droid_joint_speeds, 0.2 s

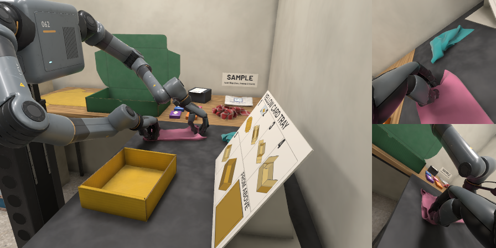R joints 34 37 -86 106 -3 -18 47, 381 125 17, 12 35 -93, 32 87 37, 0, tips 17 44 122, 24 52 125, 6 49 124, -13 48 121. L joints 30 55 -62 103 16 -61 81, 572 217 16, -2 -1 -100, -97 -23 2, 4, tips 18 -40 121, 25 -59 123, 6 -62 124, -14 -60 121. Torso joints 704. Base. Camera 680 -813 444, -14 92 -35, 99 16 1

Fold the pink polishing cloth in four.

[0.00, 0.00, 0.00, 0.00, 0.00, 0.00, 0.00, 1.00, 0.000, 0.000, 0.000, 0.000, 0.000, 0.000, 0.000, 0.000, 0.000, 0.000, 0.000, 0.000, -0.01, 0.01, 0.01, 0.02, 0.03, -0.01, -0.01, 1.00, 0.000, 0.000, 0.000, 0.003, 0.006, 0.001, 0.000, 0.000, 0.000, 0.001, 0.009, 0.000, 0.000, 0.000, 0.000, 0.00]
